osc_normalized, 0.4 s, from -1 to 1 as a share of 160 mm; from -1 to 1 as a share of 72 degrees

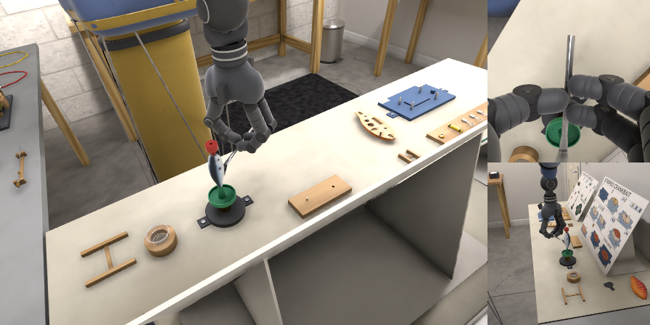R 597 -2 110, 1 0 -100, 81 59 0, 0, tips 0 -12 158, 15 9 160, -15 8 160. Base. Camera 1037 -197 484, -68 30 -66, 48 87 -10

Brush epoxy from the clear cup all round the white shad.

[-0.021, 0.026, 0.141, 0.000, 0.000, 0.000, 0.99, 0.000, 0.000, 0.000, 0.000, 0.000, 0.000, 0.000, 0.000, 0.000, 0.000, 0.000, 0.000]
